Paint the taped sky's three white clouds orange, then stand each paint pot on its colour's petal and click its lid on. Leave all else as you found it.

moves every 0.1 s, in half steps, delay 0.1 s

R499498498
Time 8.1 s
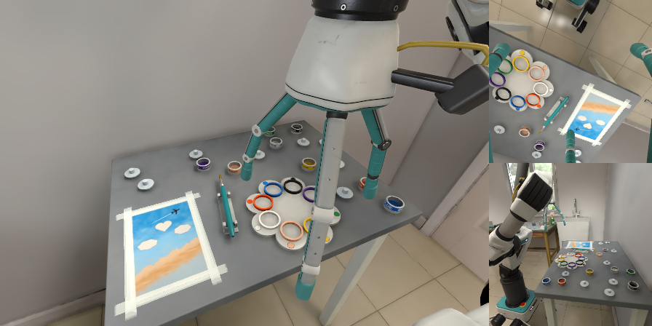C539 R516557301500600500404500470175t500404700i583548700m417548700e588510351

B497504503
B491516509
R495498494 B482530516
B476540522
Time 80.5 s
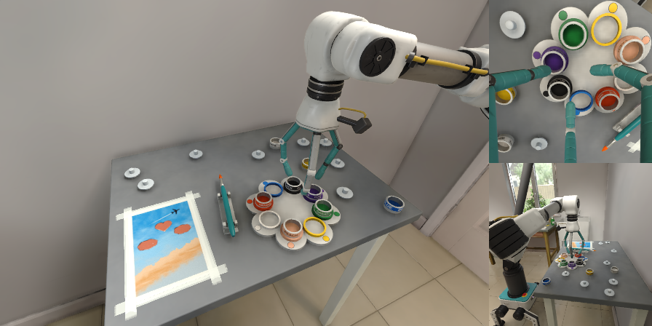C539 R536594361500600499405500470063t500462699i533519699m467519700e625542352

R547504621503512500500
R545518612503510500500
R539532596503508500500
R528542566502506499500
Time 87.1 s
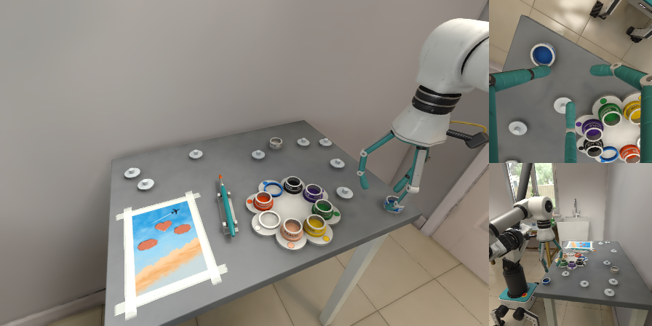C539 R579595346499600500407499464063t500462699i533519700m467519700e664554329

R543542510
R517530501
hold
R499502498
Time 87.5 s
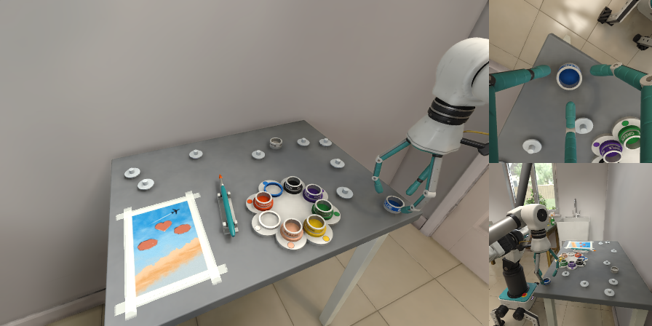C539 R589602349500600500408500461063t500462699i533519700m467519700e671561322

hold
hold
R499512498t500505500i495497500m505497500
R499524498t500511500i490494500m510494500
R500526497t500512500i490494500m511494500
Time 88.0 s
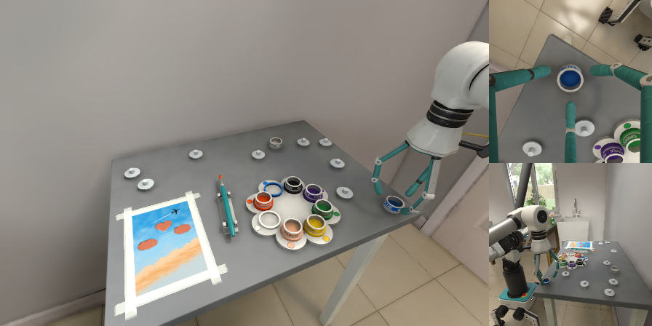C539 R589604349500600500408500461058t500464699i531518700m469518700e671562322

Rt500511500i490494500m510494500
Rt500504500i495497499m505497499
Ri499499500m502499500
Rt500504499i495497498m506496498
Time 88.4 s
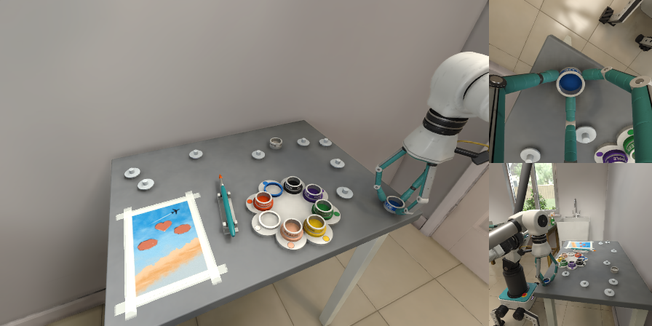C539 R590607349500600500408500461036t500475699i521512699m479512700e672563321

R499496498t500510497i488493496m512493496
R496482498t500515496i481490494m518489494
R492466499t500514496i482490494
R470444502500496500500m518490494
R446432508500492497500
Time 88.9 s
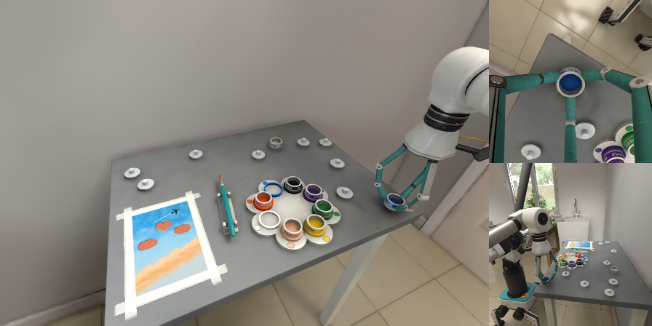C539 R588603350500600500408500461033t500477699i520512699m480512699e670561323

R413440513499482498500e430444572
R387458517500474500500e417444578
R373476519500468500500e405452580
R367486521501466502500e394460577
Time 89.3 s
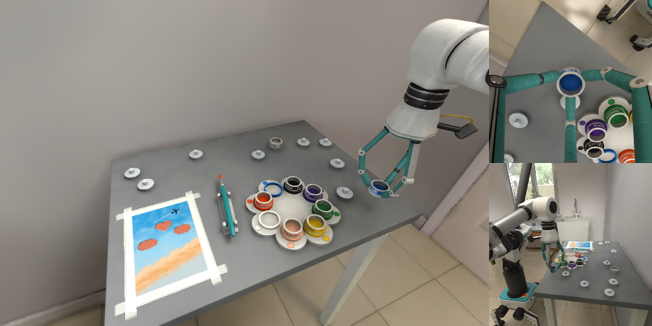C539 R575595352500600500412500452033t500477699i520512699m480512699e661554332

R365492522500464500500e390470575
R365494522501464502500e388474566
R364492521501464502500e386478561
R366494520501464502500
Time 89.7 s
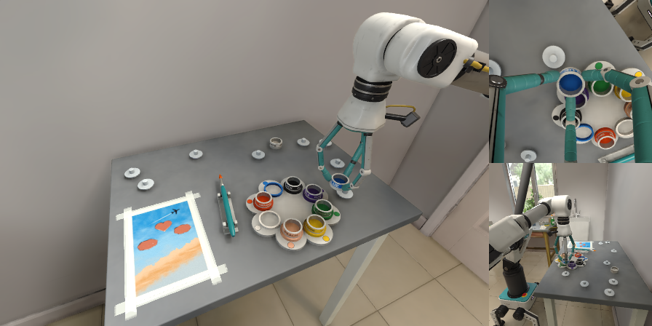C539 R552594356501600500424500435033t500477699i520512699m480512699e641547345

R364494521501464502500
R367498521501466502500
R378510519501470502500e391504534
R394528516501476502500e409512527
